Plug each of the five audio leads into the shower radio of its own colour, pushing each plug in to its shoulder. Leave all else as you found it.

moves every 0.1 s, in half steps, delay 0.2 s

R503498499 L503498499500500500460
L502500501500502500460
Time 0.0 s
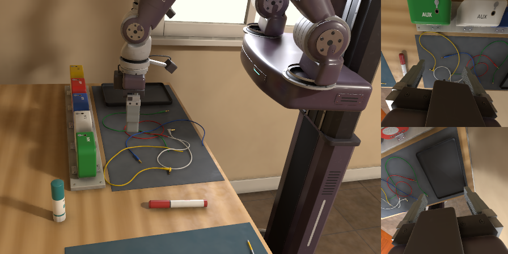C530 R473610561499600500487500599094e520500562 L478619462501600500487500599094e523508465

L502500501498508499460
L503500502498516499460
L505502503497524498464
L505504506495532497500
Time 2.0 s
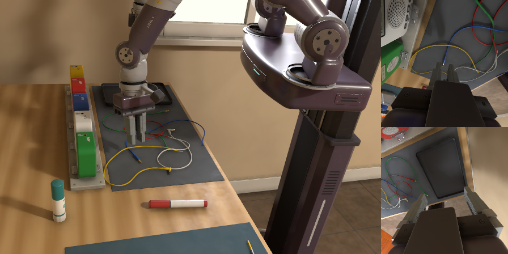C530 R473610561499600500487500599094e520500562 L481640468511598485582500557018e513525474

hold
hold
hold
hold
hold
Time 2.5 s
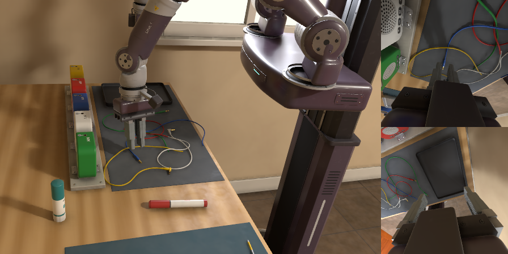C530 R473610561499600500487500599094e520500562 L481642468511598484583500556018e512526474

hold
L503498499
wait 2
L503500499
L504508498
L505520496
L506530495
L506532495500502500500
L506526495
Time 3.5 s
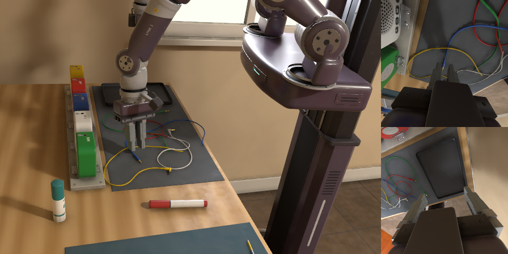C530 R473610561499600500487500599094e520500562 L482644467511598484583500556018e511529474

L505516496
hold
hold
hold
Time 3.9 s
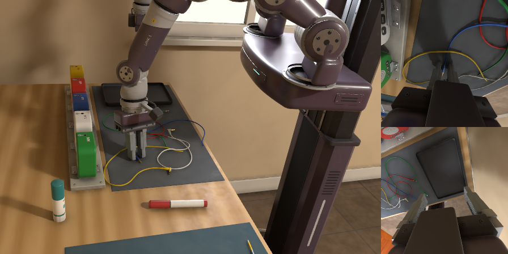C530 R473610561499600500487500599094e520500562 L482649467511598484583499555018e511532473

L501500498500500500482
hold
L503498499
hold
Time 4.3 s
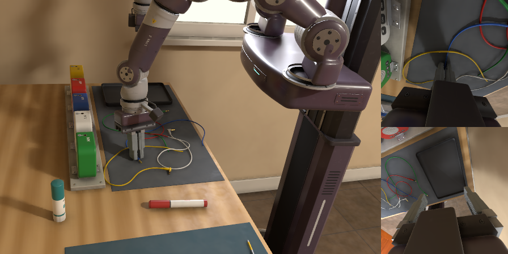C530 R473610561499600500487500599094e520500562 L482649467511598484583500555005e510532473

hold
hold
L502490501502500501500
L499480504504498501500
L496464509507496500500
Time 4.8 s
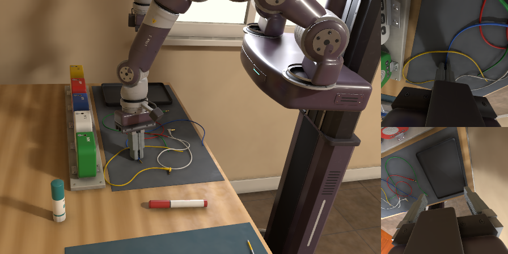C530 R473610561499600500487500599094e520500562 L483649467511598485583500555005e511532473

L494454513512494501500
L491446520518490502500
L486446527522488503500
L479448531517486514500
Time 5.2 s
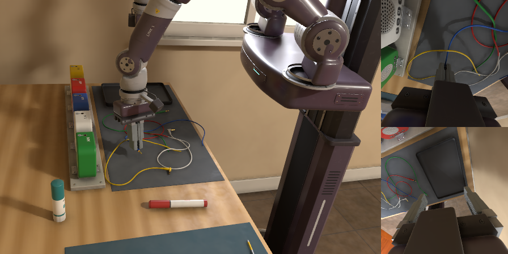C530 R473610561499600500487500599094e520500562 L481640470510599493581496559005e513524472

L471452531508484527500
L472456530502484536500
L472456530504484537500
L473456532507484536500
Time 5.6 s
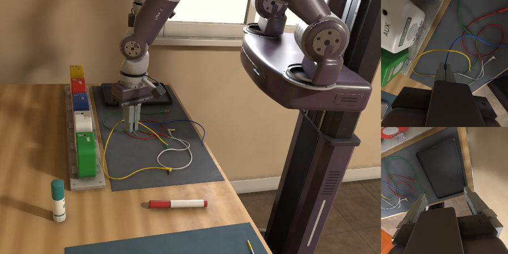C530 R473610561500600500487500599094e520500562 L475630476493600501574504567005e518515473

L471454531508484534500
L472454530511486534500
L471454531512486535500
L474460531510484536500
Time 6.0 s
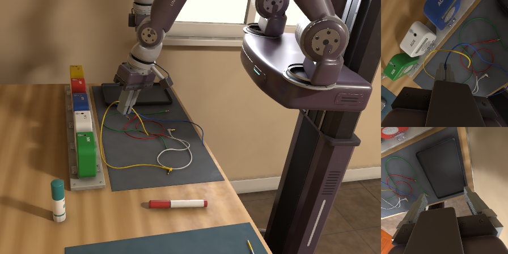C530 R473610561500600500487500599094e520500562 L469621483468595504563518576005e525507475

L474464531508484534500
L472474530509484533500
L472482530511482534500
L474490531511482534500
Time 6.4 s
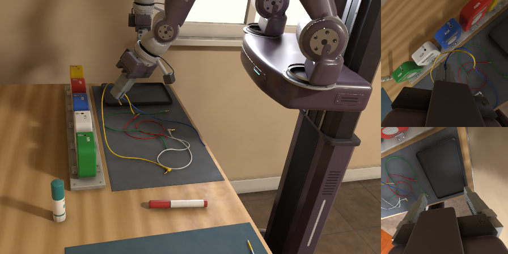C530 R473610561499600500487500599094e520500562 L463614489445584505548526584005e528505479

L477494530512484532500
L475496529513484533500
L476496527515484535500
L478496529516484533500
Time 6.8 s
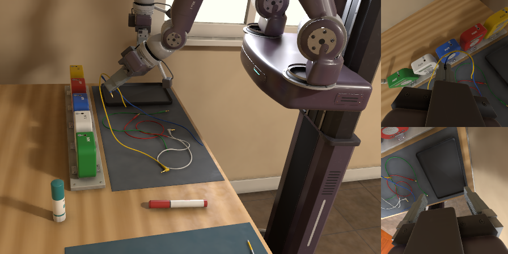C530 R473610561499600500487500599094e520500562 L457613495427568503530528591005e527510485

L479496527516484533500
L479496527519484532500
L478496526519486532500
Re498504499 L475498522520486531500e468546536
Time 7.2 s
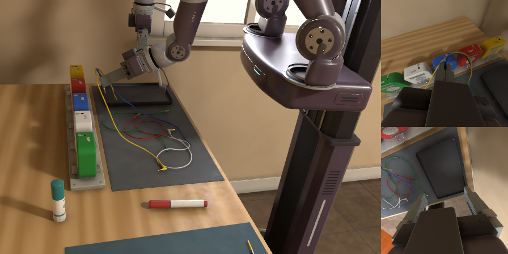C530 R473610561499600500487500599094e520500562 L452612501413549500512521597005e525519492

L471498514520484528500
L462502503518484527500
L456506494516484526500
L460510487514488519500
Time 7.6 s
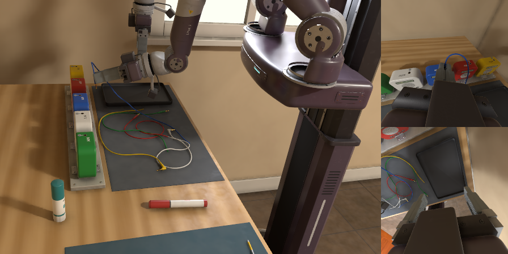C530 R473610561499600500487500599094e520501562 L445612504405530495498508600005e520529498

L467512487508490513500
L481512489505494506500
L492508494
L499504497
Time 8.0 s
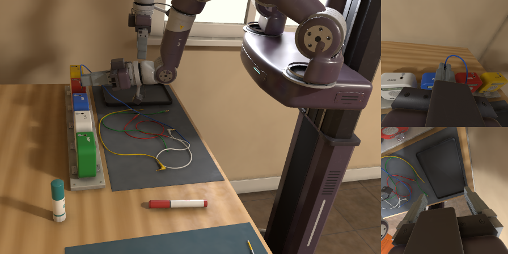C530 R473610561499600500487500599094e520500562 L437615503403520489489501599005e517538499

hold
hold
hold
hold
